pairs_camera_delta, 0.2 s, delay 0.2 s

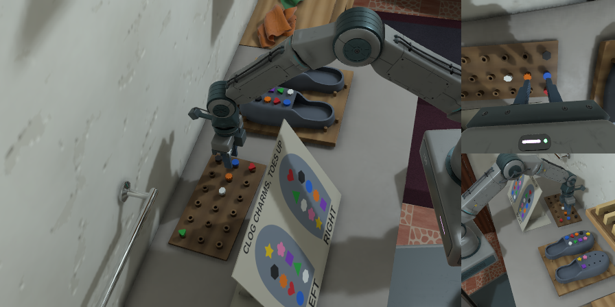R 1 12 1543, 9 63 77, 33 -75 57, 32. Base. Camera 1272, -8 -63 -77

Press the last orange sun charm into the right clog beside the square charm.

position x=-9 y=+28 z=-6 rotation rx=+0.2 ry=+0.3 rz=+1.1
